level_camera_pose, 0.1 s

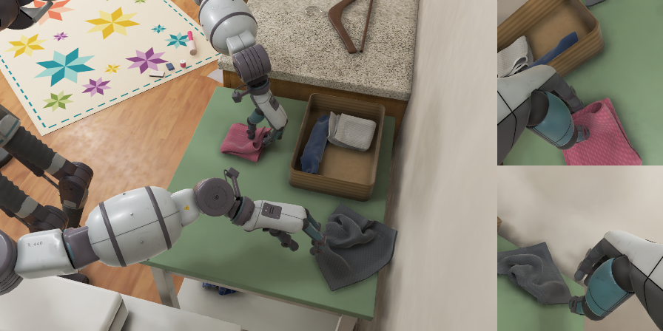R 120 967 591, 43 90 -10, 88 -44 -20, 30, tips 21 33 153, 30 83 155, 6 83 155. L 20 1037 999, -36 93 10, -89 -38 25, 13, tips 21 -42 153, 30 -74 155, 6 -75 154. Camera 1079, 0 76 65, 100 1 0
R530742398543590490588456480030t500500500i500500500m500500500 L505759500464593510411462525013t500500500i500500500m500500500

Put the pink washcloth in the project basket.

R530742398543590490588456480031i500499500 L506759500464593510411462525018t500503500i500498500m500499500
